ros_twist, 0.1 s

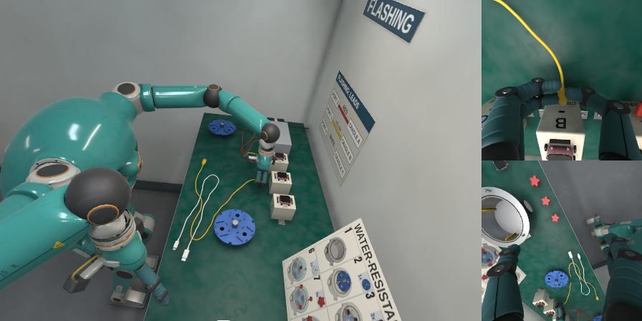R 338 -428 277, -1 0 -100, -90 43 0, 126, tips 0 -75 146, 12 74 147, -12 74 147. L 629 98 35, -1 -6 -100, 7 100 -6, 5, tips 0 13 128, 12 -8 129, -12 -11 130. Base. Camera 499 -629 769, 4 76 -65, 99 3 10

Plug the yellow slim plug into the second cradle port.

right_twist: {linear: {x: 0.000, y: 0.000, z: 0.000}, angular: {x: 0.00, y: 0.00, z: 0.00}}
right_gripper: {position: 0.126}
right_thumb: {thumb_x: 0.000, thumb_y: 0.000, thumb_z: 0.000}
right_index: {index_x: 0.000, index_y: 0.000, index_z: 0.000}
right_middle: {middle_x: 0.000, middle_y: 0.000, middle_z: 0.000}
left_twist: {linear: {x: 0.006, y: -0.002, z: -0.006}, angular: {x: 0.03, y: -0.01, z: -0.02}}
left_gripper: {position: 0.000}
left_thumb: {thumb_x: 0.000, thumb_y: 0.000, thumb_z: 0.000}
left_index: {index_x: 0.000, index_y: 0.000, index_z: 0.000}
left_middle: {middle_x: 0.000, middle_y: 0.000, middle_z: 0.000}
cmd_vel: {linear: {x: 0.000, y: 0.000}, angular: {z: 0.00}}
